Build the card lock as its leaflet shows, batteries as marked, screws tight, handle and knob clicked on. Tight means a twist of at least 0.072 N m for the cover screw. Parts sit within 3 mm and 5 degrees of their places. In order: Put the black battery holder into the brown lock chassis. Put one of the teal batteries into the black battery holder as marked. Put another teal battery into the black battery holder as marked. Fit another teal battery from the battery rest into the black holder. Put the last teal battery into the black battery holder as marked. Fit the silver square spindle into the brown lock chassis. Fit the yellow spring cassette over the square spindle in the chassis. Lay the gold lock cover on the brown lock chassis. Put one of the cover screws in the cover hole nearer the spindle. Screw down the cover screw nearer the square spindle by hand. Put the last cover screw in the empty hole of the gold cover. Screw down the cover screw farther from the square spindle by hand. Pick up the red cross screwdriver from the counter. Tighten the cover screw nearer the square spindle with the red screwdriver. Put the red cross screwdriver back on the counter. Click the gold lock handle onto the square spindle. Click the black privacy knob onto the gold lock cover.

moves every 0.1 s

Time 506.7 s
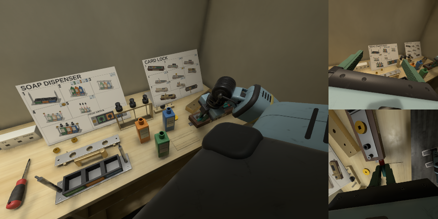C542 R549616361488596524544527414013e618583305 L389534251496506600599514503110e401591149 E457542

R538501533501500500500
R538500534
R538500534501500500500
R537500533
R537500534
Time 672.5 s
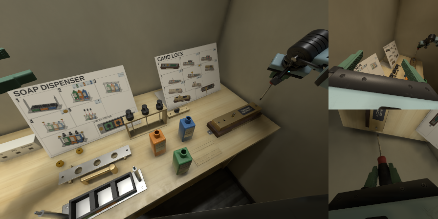C547 R631578369539577551422499562031e636544269 L427532318559506581580514441110e373589230 E496547

hold
hold
hold
hold
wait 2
R501508500
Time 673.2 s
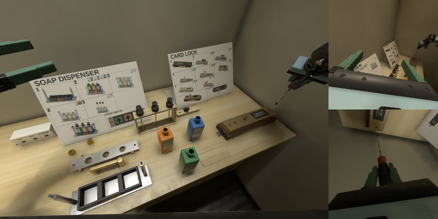C547 R639577362542577549425499566031e638544262 L433532322563506577576514437110e374589238 E499547

R501516500
R501515500
R500509500
hold
R500501500
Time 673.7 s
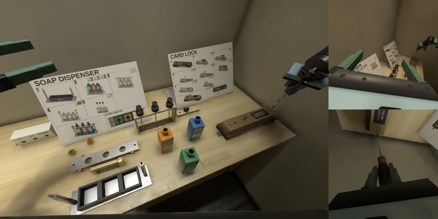C547 R640584362542577549425499566031e639546261 L433532322563506577576514437110e374589238 E499547

R500500500
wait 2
R499501500500501500500
R499503500500503500500
R499505500
R499507500500502500500
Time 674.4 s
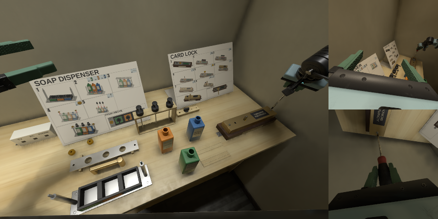C547 R639585362543577547427499568031e638546262 L433532322563506577576514437110e374589238 E499547

R500507499
R500506500
R500504500
R499503500499501500500
R500504500499507500500
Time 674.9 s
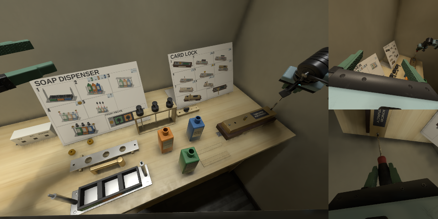C547 R639587362545576546429499571031e638547263 L433532322563506577576514437110e374589238 E499547

R500504499500514500500
R500503499500517500500
R500503500499517501500
R500503500499517501500
R500503499500518501500
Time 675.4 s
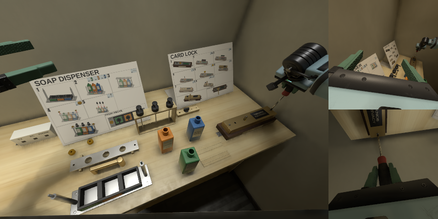C547 R639587362557576530455499589031e632548271 L433532322563506577576514437110e374589238 E499547

R500503499500518501500
R500503499500518501500
R500503499500518501500
R500503499499517501500
R500503500499511501500
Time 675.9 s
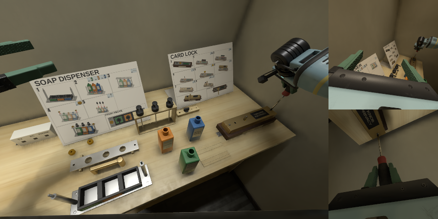C547 R639587361564576511484499599031e624548280 L433532322563506577576514437110e374589238 E499547

hold
R500502499500502501500
hold
hold
R500503500500498501500
R500502500500496501500
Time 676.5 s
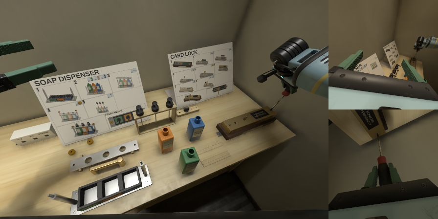C547 R639587361564576511484499599031e623548281 L433532322563506577576514437110e374589238 E499547

R500499500499497501500
R500495500
R500490500
R500488499
R500492499
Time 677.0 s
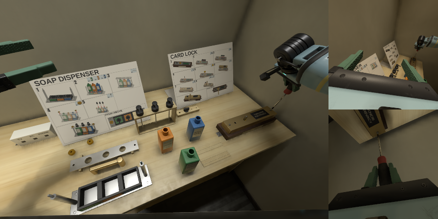C547 R639584361563577512481500598031e624546280 L433532322563506577576514437110e374589238 E499547

R500497500
hold
hold
R500493500
R500484500
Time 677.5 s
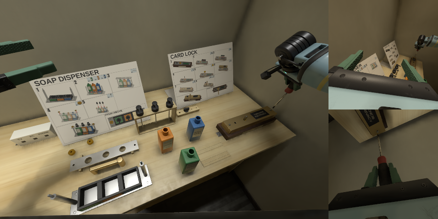C547 R639582361563577512481500598031e624546280 L433532322563506577576514437110e374589238 E499547

R500472500
R500463500
R499455500
R500453500
R500454500
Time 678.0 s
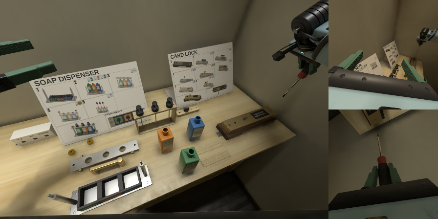C547 R639561361563577512481500598031e622537281 L433532322563506577576514437110e374589238 E499547

R500459500
R500470500
R500481500
R500491500
hold
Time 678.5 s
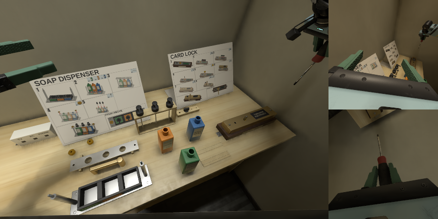C547 R639547361563577512481500598031e619530283 L433532322563506577576514437110e374589238 E499547

hold
B500501501
B497503505
B493506512
B488511521
B482516531
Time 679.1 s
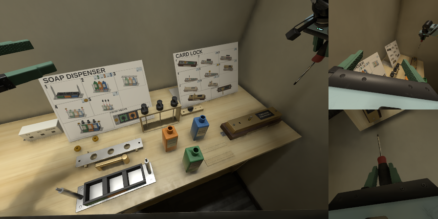C547 R639548361563577512481500598031e618530283 L432532322563506577576514437110e373589237 E499547

B477520539
B473523546
B470526552
B466529558
B464531562
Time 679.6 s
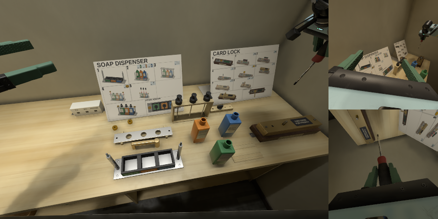C547 R639547361563577512481500598031e619530283 L432532322563506577576514437110e373589237 E499547

B462532565
B460533567
B459533569
B460533569
B460533568
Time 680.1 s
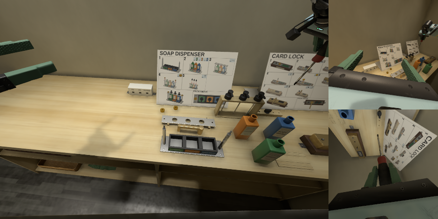C547 R639547361563577512481500598031e619530283 L433532322563506577576514437110e374589238 E499547

B462532565
B464530562
B467528558
B470525551
B474522544
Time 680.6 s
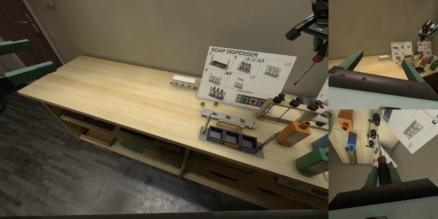C547 R640547361563577512481500598031e617530284 L433532322563506577576514437110e372589234 E499547

B479519537
B484515529
B489510520
B493506512
hold
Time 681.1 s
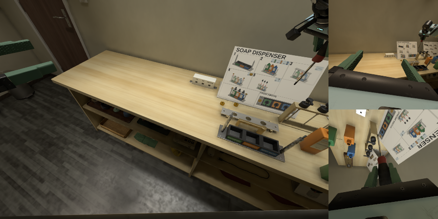C547 R640547361563577512481500598031e619530283 L433532322563506577576514437110e374589238 E499547

hold
hold
hold
hold
hold
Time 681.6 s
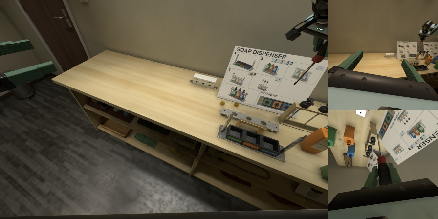C547 R639547361563577512481500598031e619530283 L433532322563506577576514437110e374589238 E499547

Re500496500
Re501489498
Re502488496
Re501487496 Le500500499
Re500487495
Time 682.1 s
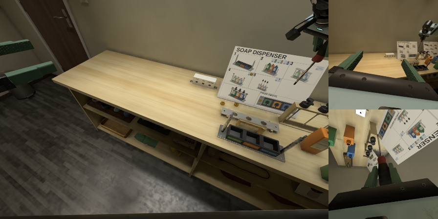C547 R639547361563577512481500598031e619525282 L433532322563506577576514437110e374589238 E499547

Re499488497
Re498486497
R500499500e498486496
Re497486497
Re497487497
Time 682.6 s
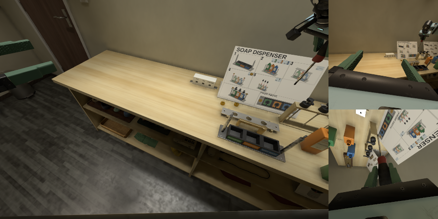C547 R639547361563577512481500598031e618517280 L433532322563506577576514437110e374589238 E499547

hold
hold
hold
hold
R495504500504503501500
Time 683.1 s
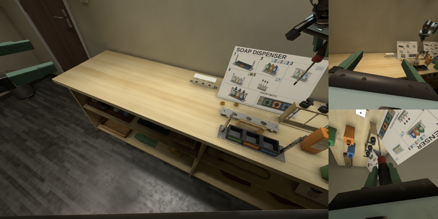C547 R639548361563577512481500598031e618516279 L433532322563506577576514437110e374589238 E499547

R488511501508506503500
R477520503513511505500
R467528504519516507500
R462533504523519509500
R462534505524520510500
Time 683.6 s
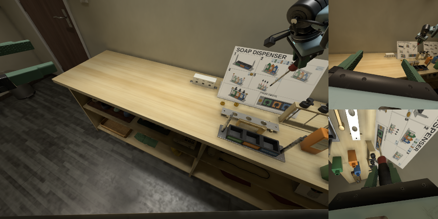C547 R625560363558579521507470595031e620521279 L433532322563506577576514437110e374589238 E499547

R461534505524520510500e500513504
R460535505523520511500e498513506
R460535504523521512500e496515507
R460534505523521513500e495514507
R461535504522520514500
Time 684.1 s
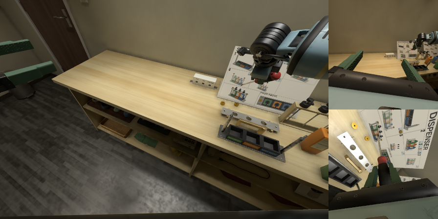C547 R606577365552579533545442567031e619529283 L433532322563506577576514437110e374589238 E499547

R460534504522520516500
R460535505522520516500
R461535505521520516500
R460534504520520517500
R460533504520519518500
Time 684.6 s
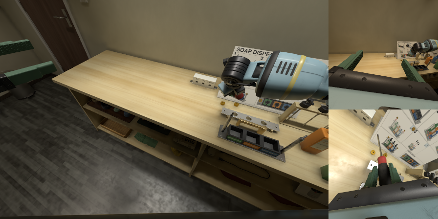C547 R581598367543577547583445513031e612541289 L433532322563506577576514437110e374589238 E499547

R460534504519519519500
R460535504519519520500
R460534504519519521500
R461533504518518520500e478529507
R467530504515515517500e479525505
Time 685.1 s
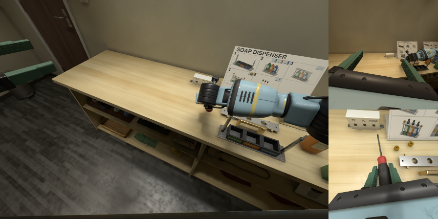C547 R559617370534573560593483467031e601558294 L433532322563506577576514437110e374589238 E499547

R474528502512512514500
R486523501507507508500
R496519500
R500516500
R500515500
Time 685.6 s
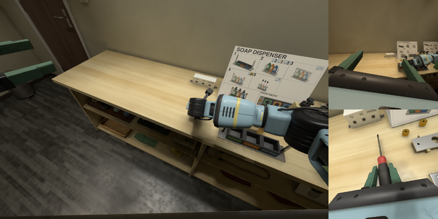C547 R552629370532570564589500455031e595567294 L433532322563506577576514437110e374589238 E499547

R500511500500500500500
R500507500
hold
hold
hold
hold
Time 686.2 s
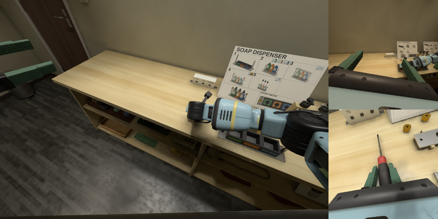C547 R552633370532570564589500455031e594569294 L433532322563506577576514437110e374589238 E499547

hold
hold
R501499500
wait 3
E493498
E473494
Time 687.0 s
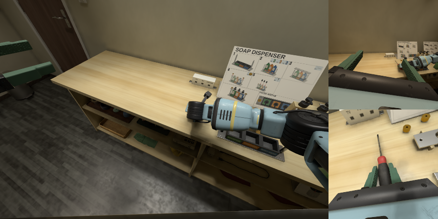C547 R550633371531570564590500457031e593569295 L431532321562506578577514438110e374589236 E498547

E443488
E410481
E382475
E361471
E352469
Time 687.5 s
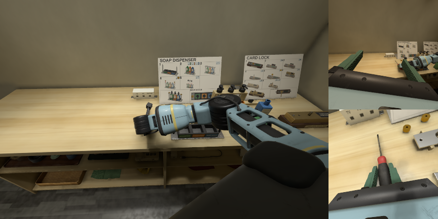C541 R479635376498570571600500503031e553571328 L397534276519506598597514481110e385591174 E471541

E353469
E366472
E388476
E418483
E453490
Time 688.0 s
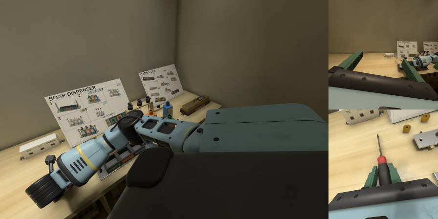C533 R387639321451570552573500569031e474575335 L392538192449506586586514550110e451594108 E429533

hold
hold
R500500500
hold
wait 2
R500500500500500500515
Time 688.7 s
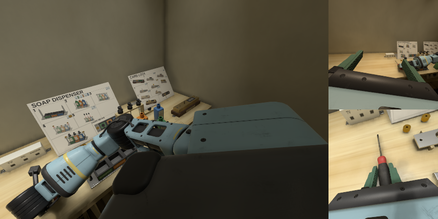C532 R383639316449570550569500572031e469575333 L394538187445506583583514554110e457595106 E426532

hold
hold
hold
R500499500
R500495500
R500489500
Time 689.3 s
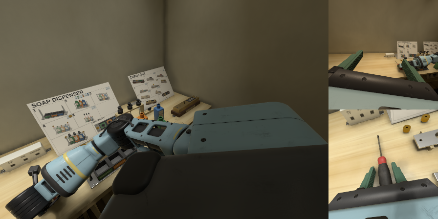C532 R383638316449570550569500572046e469574333 L394538187445506583583514554110e457595106 E426532

R501481501
R503474504498503500488
R512473513494510500500e507484514
R521474523489516500500
R528476529486521500500
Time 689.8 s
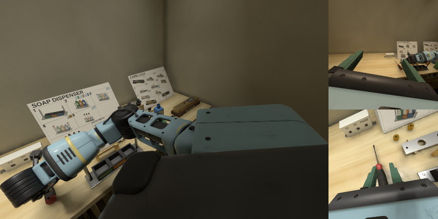C532 R388625322455575549579506562034e473568341 L394538187445506583583514554110e457595106 E426532

R530478531485523499500
R532482533485525499500
R534488534486527499500
R535495536487528497500
R535500536488528497500e522495516
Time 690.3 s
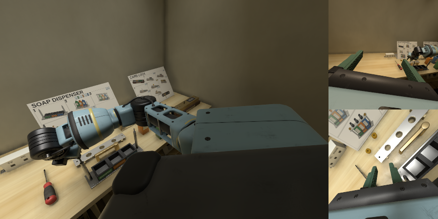C532 R406617340480588543598515515034e485565352 L394538187445506583583514554110e457595106 E426532

R537502537490530496500
R537502537492530495500
R536503537494530496500
R536506536495530496500
R536507536496530495500
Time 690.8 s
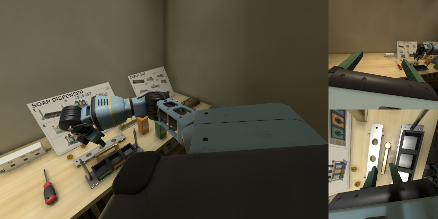C532 R424618358506594534592508463034e497564359 L394538187445506583583514554110e457595106 E426532

R534509534498528495500
R524514524499521496500
R514517514499512497500
R506515505500505499500
R501511501
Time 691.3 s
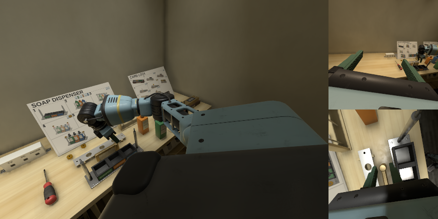C532 R437625372524594524571500430034e501566360 L394538187445506583583514554110e457595106 E426532

hold
R500502500
hold
hold
R497506501499500500500
R495512501499501499500
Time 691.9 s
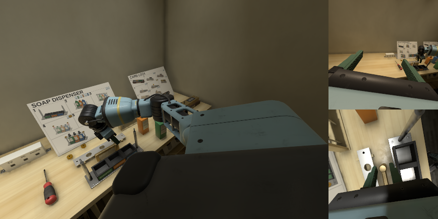C532 R437628372524594524571500430034e500567360 L394538187445506583583514554110e457595106 E426532

R496516501
R498518500
R500519500
R501518500
R500513500
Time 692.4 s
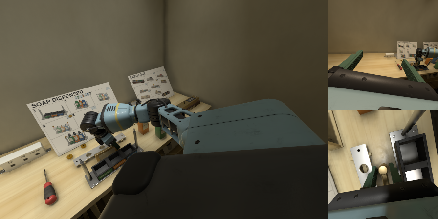C532 R436638372525594524571499429034e498571357 L394538187445506583583514554110e457595106 E426532

R500508500500500501466
R500503500
R500501500
hold
R500500500
R500496500
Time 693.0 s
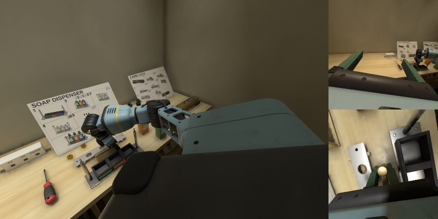C532 R436640372524594524571500429024e498572357 L394538187445506583583514554110e457595106 E426532

R500490500500499500500
R500482499499496500500
R502476498498492500500e509486507
R506473496495482501500
R509472494493471501500
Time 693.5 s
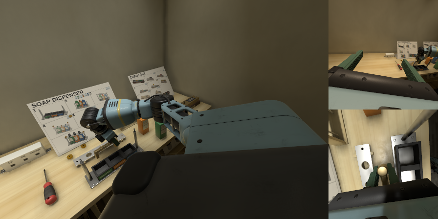C532 R437630371520595524581498441024e503566361 L394538187445506583583514554110e457595106 E426532

R511473492493466502500
R511473492493464502500
R511473491493463502500
R511473491495462502500
R512473491497462503500
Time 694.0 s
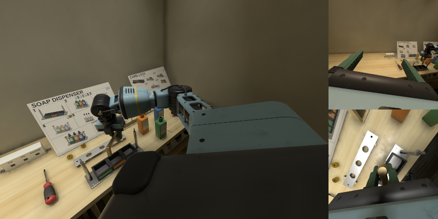C532 R443615367500598520600498508024e519559366 L394538187445506583583514554110e457595106 E426532

R512473491498463503500
R511473492499462503500
R511473491500462504500
R511472491502462505500
R511472491504463505500
